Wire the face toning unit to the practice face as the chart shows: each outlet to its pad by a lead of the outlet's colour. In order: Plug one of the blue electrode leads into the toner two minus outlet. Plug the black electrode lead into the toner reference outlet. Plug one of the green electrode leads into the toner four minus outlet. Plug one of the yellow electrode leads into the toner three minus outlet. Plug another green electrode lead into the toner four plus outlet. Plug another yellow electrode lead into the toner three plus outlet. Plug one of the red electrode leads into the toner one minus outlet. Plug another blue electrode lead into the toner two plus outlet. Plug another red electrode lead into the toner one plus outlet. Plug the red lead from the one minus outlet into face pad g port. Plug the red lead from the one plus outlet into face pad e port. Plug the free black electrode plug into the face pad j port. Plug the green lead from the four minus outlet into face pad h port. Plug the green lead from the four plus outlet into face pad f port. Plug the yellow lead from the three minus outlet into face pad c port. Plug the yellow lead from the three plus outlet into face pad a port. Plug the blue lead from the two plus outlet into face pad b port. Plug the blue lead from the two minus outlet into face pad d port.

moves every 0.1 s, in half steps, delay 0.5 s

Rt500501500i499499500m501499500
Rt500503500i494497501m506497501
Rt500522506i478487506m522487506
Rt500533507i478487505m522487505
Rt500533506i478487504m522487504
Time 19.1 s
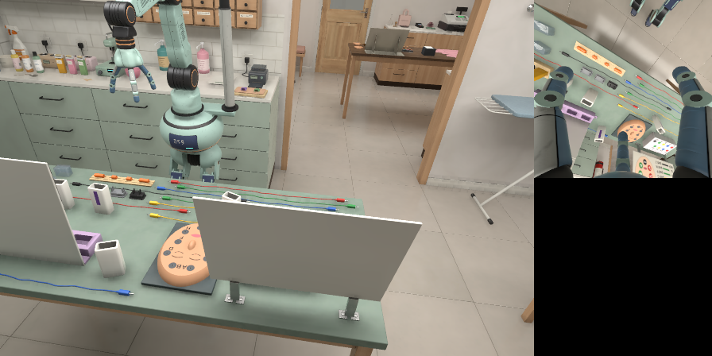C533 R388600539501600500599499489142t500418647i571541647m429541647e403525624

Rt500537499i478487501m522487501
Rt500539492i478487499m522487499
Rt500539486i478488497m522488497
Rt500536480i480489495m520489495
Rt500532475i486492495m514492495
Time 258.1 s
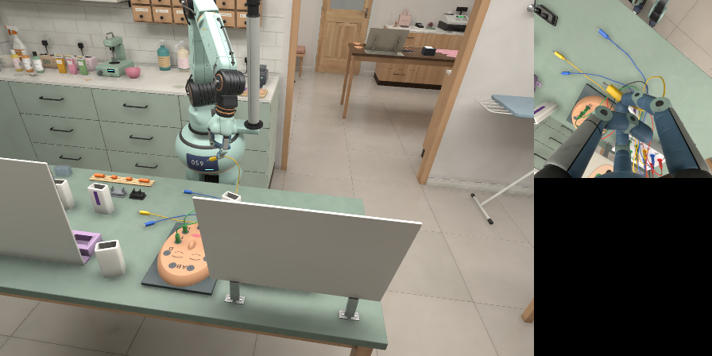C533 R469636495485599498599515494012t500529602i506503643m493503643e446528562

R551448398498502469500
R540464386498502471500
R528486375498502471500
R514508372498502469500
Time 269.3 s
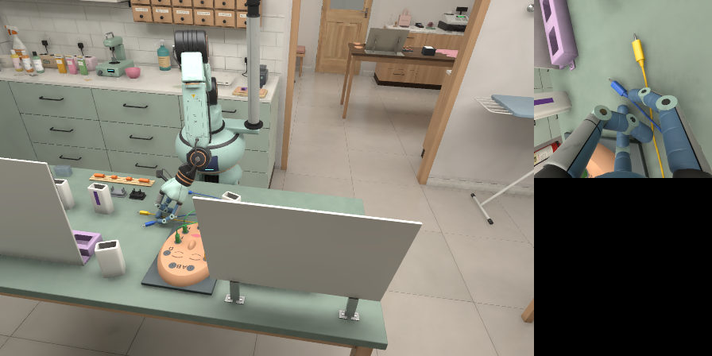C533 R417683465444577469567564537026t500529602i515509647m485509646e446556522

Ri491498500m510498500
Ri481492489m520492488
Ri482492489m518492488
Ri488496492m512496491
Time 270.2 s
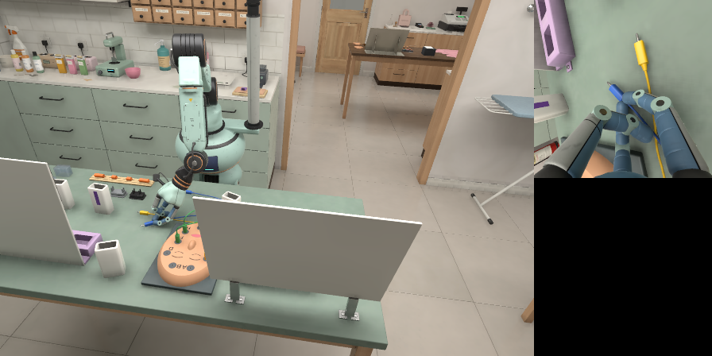C533 R415686464444577469567564537014t500529602i508502643m492502643e444559520

hold
R502480502500504500500
R500460508500510500500
R503452527500522500500
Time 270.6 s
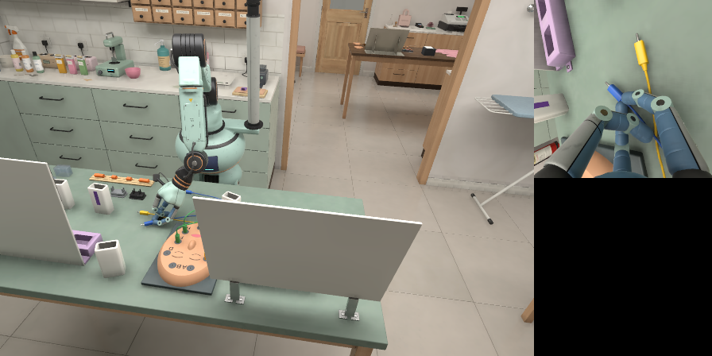C533 R415685464444577469567564537014t500529602i508502643m492502643e444559520

R505458546500534500500
R506474558500544500500
R505490564502548500500
R505504564502550500500
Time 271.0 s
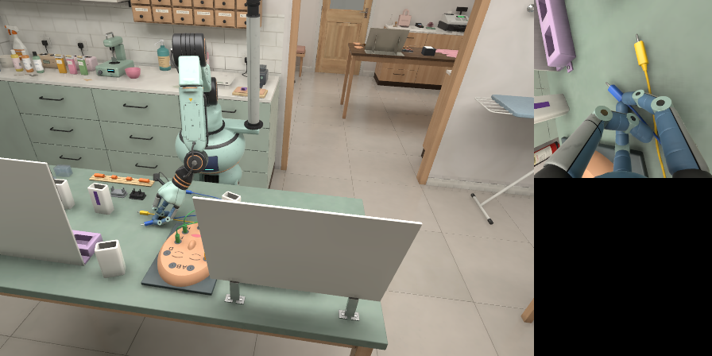C533 R415684464443577470567564536014t500529602i508503643m492503643e444558521

R504516560502548500500
R503526544500536500500
R503530527500524500500
R501526515502512500500
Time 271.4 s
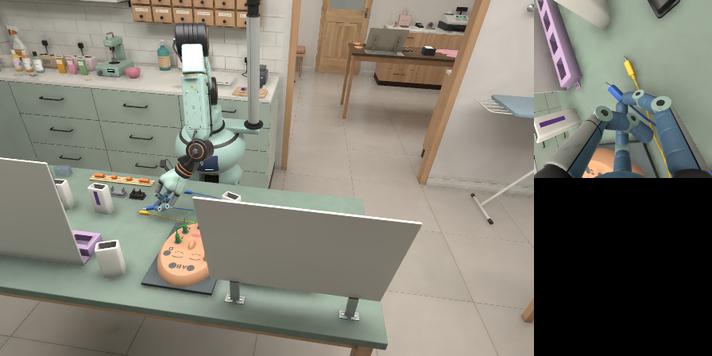C533 R416675473438577483574564520014t500529602i508503643m492503643e446552527

R501520506502506500500
R500514502
R500510500
R500512500
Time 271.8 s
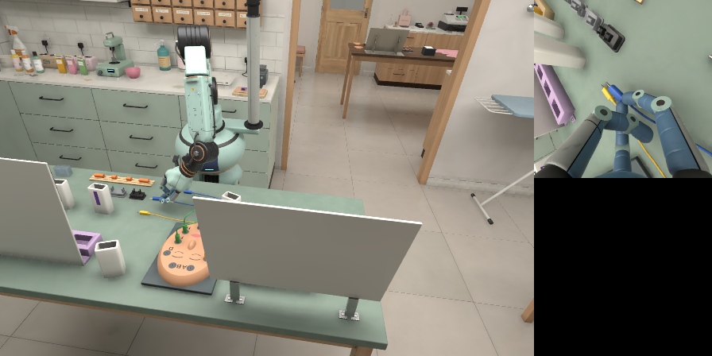C533 R417678486436577504576564495014t500529602i507503643m492503643e448554525

R500514500
hold
R500502500
hold
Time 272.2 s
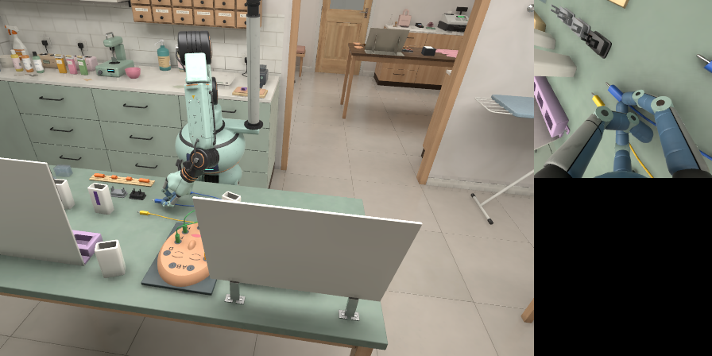C533 R417682488436576508576565491014t500529602i507503643m492503643e448557522

hold
Ri508505501m494504500
Ri509505499m491505499
Ri509505499m491505499
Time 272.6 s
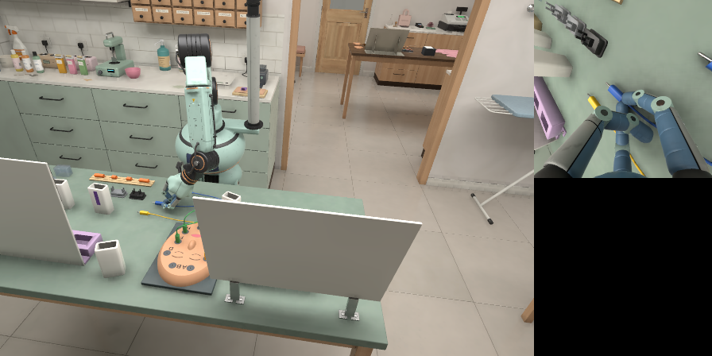C533 R417685488436576508576565491014t500529602i507503643m492503643e448559521

Rt500499499i508505501m492505501
Ri502502503m498502503
Ri499501504m501501504
hold
Rt500500501i496499502m503499502
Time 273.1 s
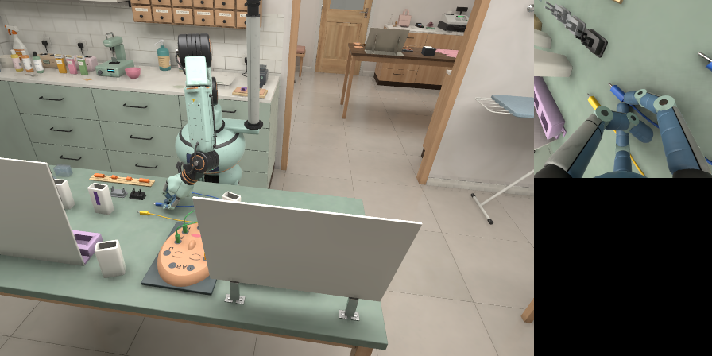C533 R417685488436576508576565491017t500529602i510505643m491504643e448559521

Ri495500502m504499502
Rm504500502
Ri497503502
Ri500505500m500503500
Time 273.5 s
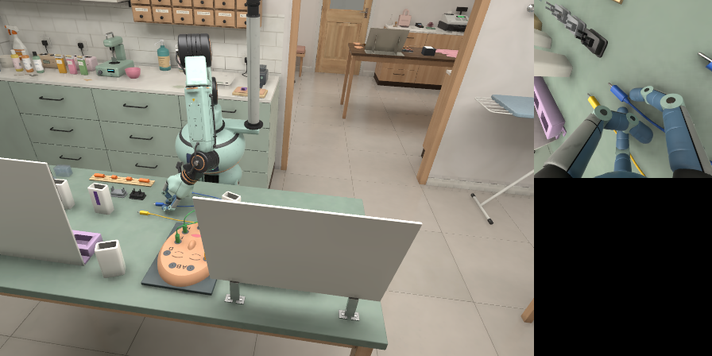C533 R417685488436576508576565491028t500528601i517509645m483509645e448559521

R500500500i503506499m498505499
R498484498
R500466492i505501499m496501499
R497452475500504500500i503498500m498499500
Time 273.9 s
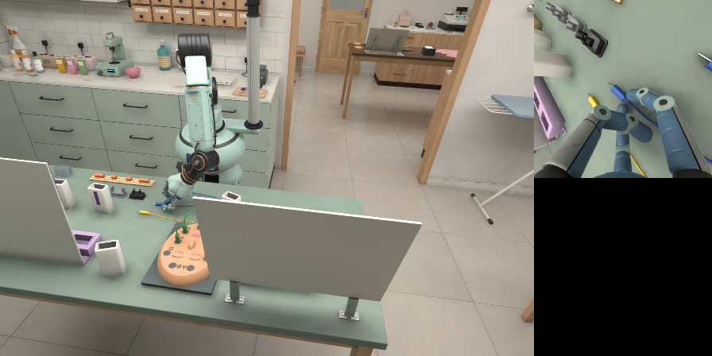C533 R417684488436576508576565491022t500528602i513507647m487507647e448559521

R493452456500506500500i501497500m499498500
R487470442500506500500
R482492439500506500500
R482514458500504500500i499500500
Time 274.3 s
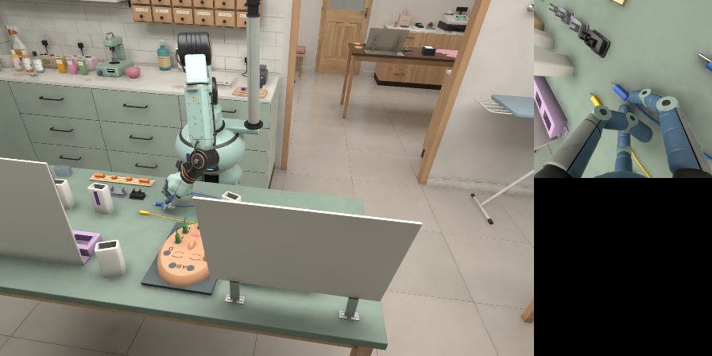C533 R417683488436576508576565491025t500528602i513511647m487510647e448558522

R486524481
R491524496
R494516501
R496510501
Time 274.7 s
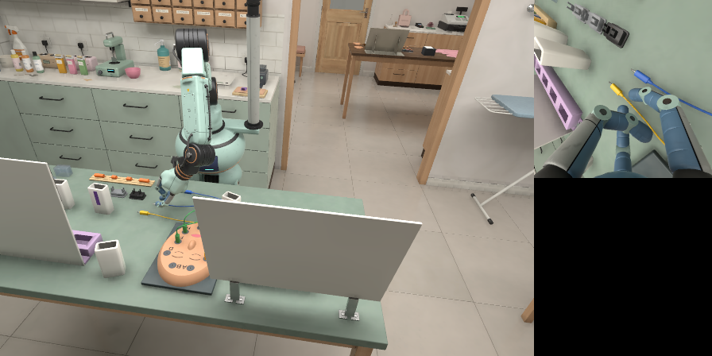C533 R415674478437577511576564488026t500528602i516509646m485509646e446555523

R498508502
hold
hold
hold
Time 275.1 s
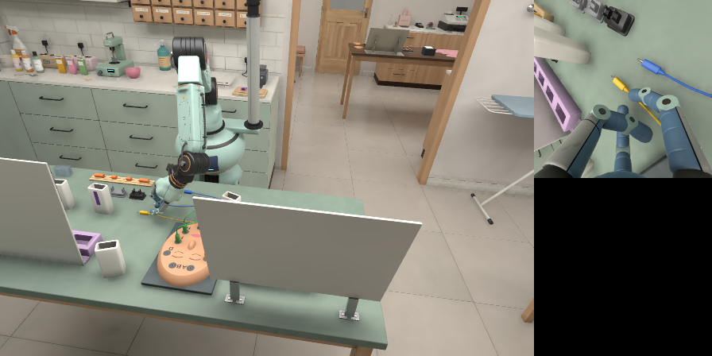C533 R412679474437577512576564487026t500528602i515509646m485509646e445561519

R487512502
R477524503500498500500
R474526505
R483522505
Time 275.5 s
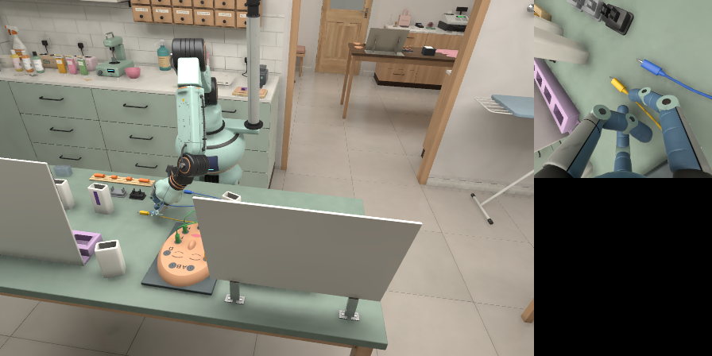C533 R412680474437577511576564487026t500528602i515509646m485509646e444562518

R491512502
Rm500501501
Ri501503502m499503502
Ri502504502m499505502
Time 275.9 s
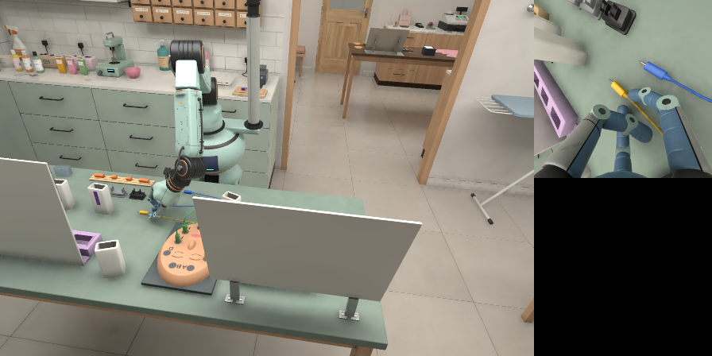C533 R408683474437577511576564488026t500528602i515509646m485509646e443563517

Ri490497500m510497500
R498504500i481491488m520492488
Ri482492488m518492488
Ri486494490m514494490
Ri488500494m512499494
hold
